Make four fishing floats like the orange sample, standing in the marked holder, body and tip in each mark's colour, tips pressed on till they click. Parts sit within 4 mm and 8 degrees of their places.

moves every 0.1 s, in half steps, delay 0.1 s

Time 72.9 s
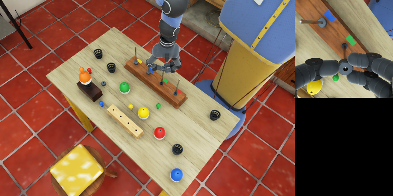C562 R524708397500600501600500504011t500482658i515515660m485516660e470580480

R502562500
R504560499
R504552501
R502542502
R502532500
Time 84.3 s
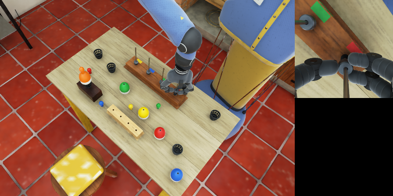C562 R540730382500600501600500504014t500480658i515516660m485518661e472596449

Rt500498500i500504500
R502498500
hold
Ri500501500
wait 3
Rt500498503i500503503m500503502
Rt500487512i500517513m500517513
Rt500461520i500542520m500542520
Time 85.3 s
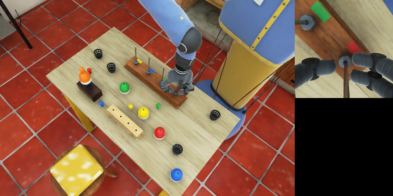C562 R540730382500600501600500504025t500476661i515523662m485523662e472596449

Rt500444515i500556514m500556514
Rt500450505i500549504m500548504
Rt500471498
Rt500487497i500512497m500512497
hold
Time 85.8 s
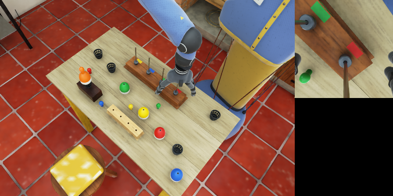C562 R540730382500600501600500504152t500411678i515588679m485587679e472596449

Rt500497499
R504492499t500508500i500492500m500492500
R508484497t500512500i500488500m500488500
R521478489t500511500i500488500m500488500
R539478478t500508500i500489500m500489500
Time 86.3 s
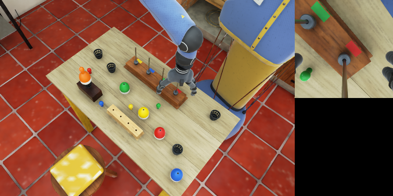C562 R541728382500600500600500504138t500419677i515580678m485579678e472595449

R552480470t500507500i500489500m500489500e519486451
R559482465t500506500i500489500m500489500e523490442
R563486464t500506500i500489500m500489500e525496440
R564490466t500507499i500489500m500489500e527500439
R563490464t500508499i500489500m500489500e529500439
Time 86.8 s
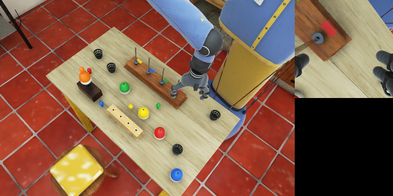C562 R556724373500600501600500504111t500429677i515563678m485562678e478592433

R563492464t500508500i500488500m500488500e533502438
R565494464t500509500i500488500m500488500e533504440
R563496464t500509500i500488500m500488500e534510442
R561500464t500509500i500488500m500488500e530510447
R560504467t500509500i500495500m500495500e534510446
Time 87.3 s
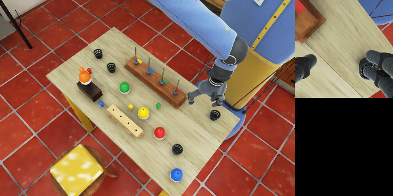C562 R573723363500600501600500504079t500443677i515545678m485544678e489592415

R554506471t500511500i500495500m500495500e531514453
R547508475t500512500e525518462
R539512478500498498500t500502500i500499500m500499500e520516471
R530514483t500502499i500495499m500496499
R519514489t500504500i500499500m500499500
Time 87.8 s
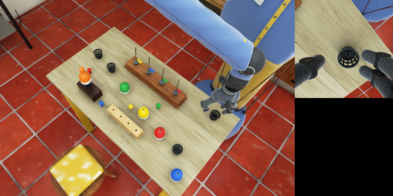C562 R585726355500600501600500504061t500455677i515539678m485539678e498595401

R511512494498500500500t500503500i500498500m500498500
R506508499t500507499i500496499m500496499
Rt500501500i500499500m500499500
Rt500502500i500502500m500502500
hold
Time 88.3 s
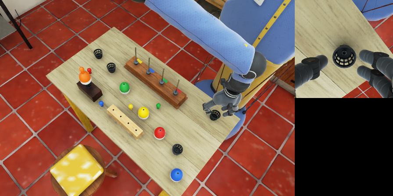C562 R587728354500600500600500504052t500461676i515535678m485535678e500597398

Ri500502500
R502506500
R502518500
R504526497
R502528500
R502524500
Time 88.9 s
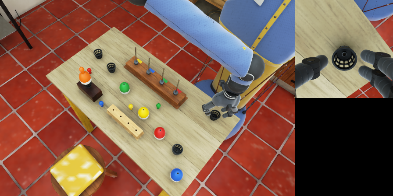C562 R587732354500600500600500504054t500461676i515538678m485537678e500601398

R502518500
R502510500
hold
hold
Rt500504500i500496500m500496500
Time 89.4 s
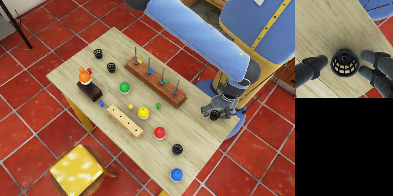C562 R587737354500600500600500504053t500461676i515537678m485537678e500604397

hold
Rt500504500i500495500m500495500
Rt500504500i500496500m500496500
Rt500504500i500496500m500496500
Rt500504500i500496500m500496500
Rt500504500i500496500m500496500
Rt500499500i500496500m500496500
Rt500501500i500499500m500499500
Rt500506498i500497499m500497499
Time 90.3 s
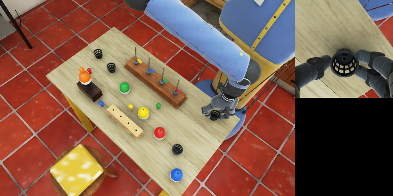C562 R587737354500600500600500504038t500468677i515529678m485529678e500604397

Rt500511497i500495498m500495498
Ri500494498m500494498
R502494500t500509498i500493499m500493499
R498476502
R491456507i500493498m500493498
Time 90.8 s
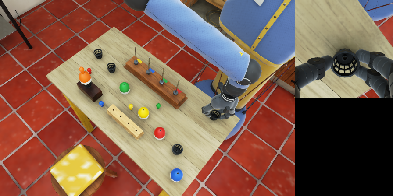C562 R586736354500600500600500504035t500471676i515529678m485529678e500604397

R471438521e472448545
R448428532
R437424538
R435428540
R433432541
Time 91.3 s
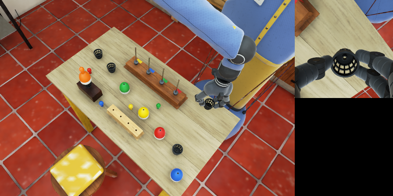C562 R574718362500600499600500504035t500470676i515528678m485528678e491590411

R433432541e466444594
R433430541
R433434541
R431440541
R433444541
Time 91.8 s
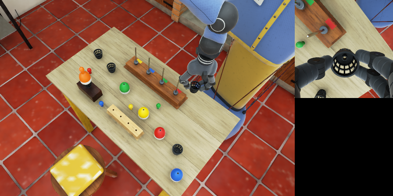C562 R554699374501600499600499504035t500470676i515528678m485528678e481576439

R444456533e486472581
R456470527
R470486517502500502500
R481500511
R493504505
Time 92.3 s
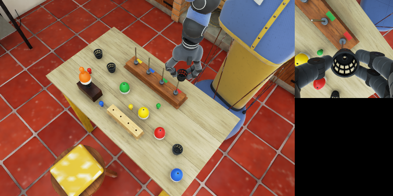C562 R541691381501600500600499505035t500470676i515528678m485528678e477570459

hold
hold
hold
R504502499
R504506497
R502510498
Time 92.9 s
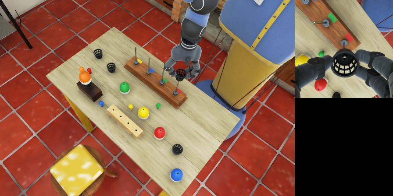C562 R540692382500600500600500504035t500470676i515528678m485528678e476570460

R502512500
R504512499
R504514499
R504526499
R504542499
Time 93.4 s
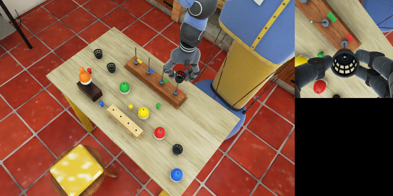C562 R540696382500600501600500504035t500470676i515528678m485528678e475573459

R502558500e488542488
R502570502e488550486
R504568501e488552488
R502558500e489548492
R502544500e491538495
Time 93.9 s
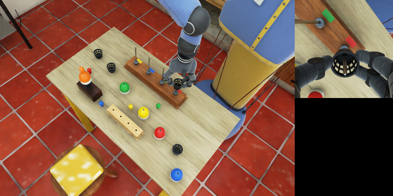C562 R540713382500600501600500504035t500470676i515528678m485528678e473585453

R504534499e493528497
R504524499
R502516500t500507498i500495499m500495499
Rt500502500i500498500m500498500
Rt500499500i500501500m500501500
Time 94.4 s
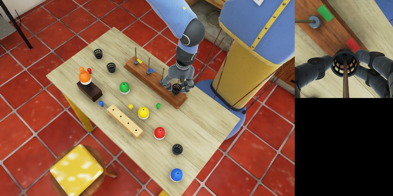C562 R540722382500600501600500504035t500470676i515528678m485528678e472592451

R504498499t500498500i500502500m500502500
Rt500497500i500503500m500503500
Rt500496500i500504500m500504500
Rt500495500i500505500m500505500
hold
hold
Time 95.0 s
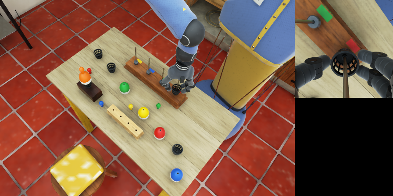C562 R540723382500600500600500504046t500465677i515533678m485533678e472592451

hold
Rm500501500
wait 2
R504478497
R502458488t500498500i500502500m500502500
R502448459
R501448429m500501500
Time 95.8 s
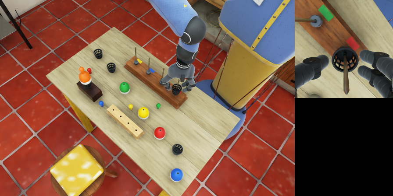C562 R540719381500600500600500504051t500462677i515536678m485536678e473589451

R502466409e524482444
R501484399e526494433
R499500399e526502433
R499508401
R501512401
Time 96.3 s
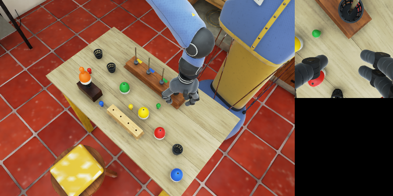C562 R540712357500600501600499504054t500461677i515537678m485537678e480584435

R501518401
R501524403
R500528405e534526432
R501532411e535528436
R502534419e533532440
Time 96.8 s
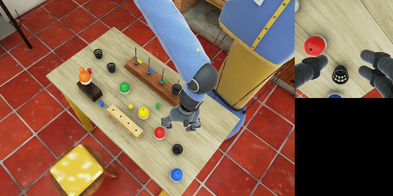C562 R539718329501600502600499504054t500461677i515537678m485537678e489590415

R502534433e529530451
R500532449
R502528471
R502520486
R501510496
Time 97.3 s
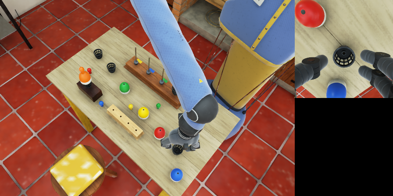C562 R539727313500600501600500504054t500461677i515537678m485537678e497597402

hold
hold
hold
R502512500
R502526500
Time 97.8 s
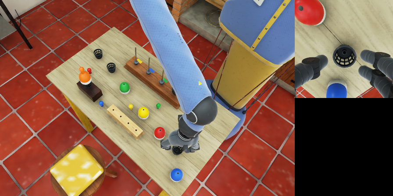C562 R539729312500600501600500504054t500461677i515537678m485537678e497598402

R502530500
R502528500
R504522501
R504512501
R502504500
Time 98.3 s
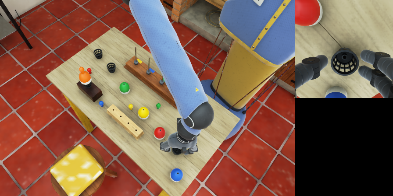C562 R539736312500600501600500504054t500461677i515537678m485537678e497604401

hold
hold
Rt500504500i500496500m500496500
Rt500505500i500495500m500495500
Rt500505500i500495500m500495500
Rt500505500i500495500m500495500
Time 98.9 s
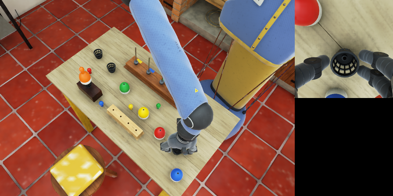C562 R539737312500600500600500504046t500465677i515534678m485534678e497604401

Rt500505500i500495500m500495500
Rt500505500i500495500m500495500
Rt500501500i500495500m500495500
Rt500502500i500499500m500499500
Rt500506498i500497499m500497499
Rt500510497i500495498m500495498
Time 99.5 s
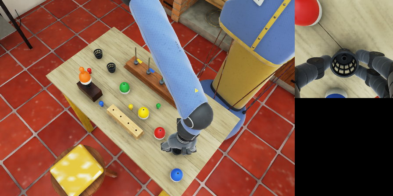C562 R538737312500600500600500504037t500469677i515529678m485529678e497604401

R502494500t500511497i500493498m500493498
R503478504i500492498m500492498
R502458510
R497442535
R493434562e470450553
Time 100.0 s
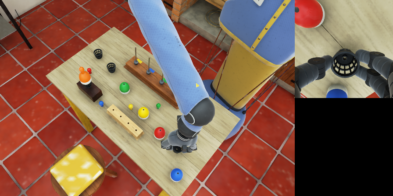C562 R538731314500600500600500504035t500471676i515528678m485528678e496601402

R489434576
R488442583
R487448585
R487448585
R489450587e467464578
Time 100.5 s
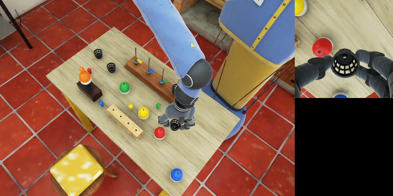C562 R534715336500600499600500504035t500471676i515528678m485528678e486589421

R489454589e472464579
R488456591e472470583
R485456589e473474587
R486458591e475476589
R488460591e478476592
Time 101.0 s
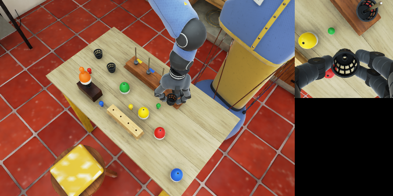C562 R530702360500600499600500504035t500471676i515528678m485528678e478579444

R488462591e480482594
R486462593e487474597
R488466591e502448593
R488472583e507450586
R490480570e500478579
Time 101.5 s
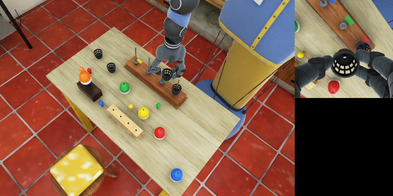C562 R526693385500600499600500504035t500471676i515528678m485528678e475569470

R493490558e494500564
R496500539e494506541
R499506520
R503504508
hold
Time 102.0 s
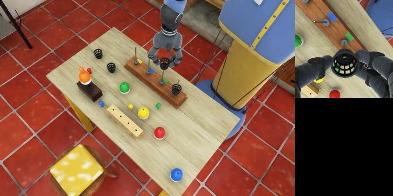C562 R524692397500600500600500504035t500471676i515528678m485528678e474567484

hold
R502502502
R502508502
R502510500
R502510498
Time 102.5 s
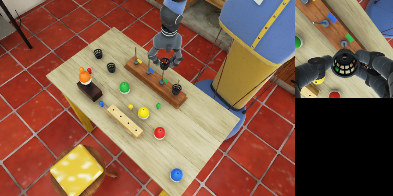C562 R524694398500600501600500504035t500471676i515528678m485528678e474568484

R504510499
R504514499
R504526499
R504542499
R502558500e484542490
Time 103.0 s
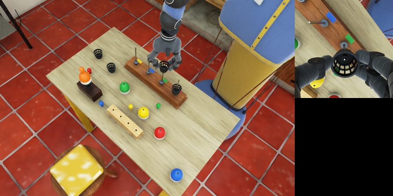C562 R524700397500600501600500504035t500471676i515528678m485528678e473571482

R502570500e484548486
R504566499e484548488
R504556501e487544492
R504544501e489538496
R502534500e492530499
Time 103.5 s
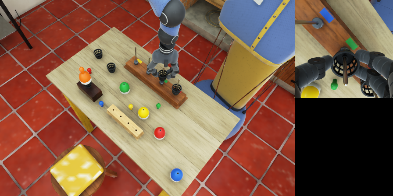C562 R524718398500600501600500504035t500471676i515528678m485528678e469583476

R502526500e494526499
R504516499t500507498i500494498m500494498e494516503
R504506499t500502500i500498500m500498500
Rt500499500i500501500m500501500
Rt500498500i500502500m500502500
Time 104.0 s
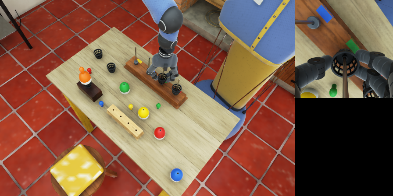C562 R524723397500600501600500504038t500469677i515530678m485529678e468588475

R502498500t500497500i500503500m500503500
Rt500496500i500504500m500504500
Rt500495500i500505500m500506500
Ri500504500m500504500
hold
Rt500499500m500501500
hold
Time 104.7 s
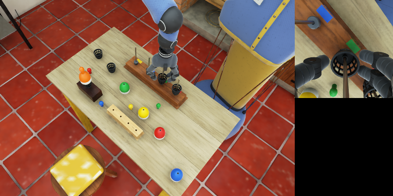C562 R524723397500600501600500504050t500463677i515536678m485536678e468588475

hold
R504468499
R504438501
R504412501e511442535
R500398502t500498500i500502500m500502500e518432540
R487396506e516438554
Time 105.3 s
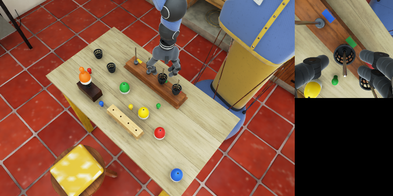C562 R524709398500600500600500504051t500463677i515536678m485536678e470580479

R468406513m500501500e515450569
R441436523e508474580
R416466533e503500585
R404496535e498516579
R404516535
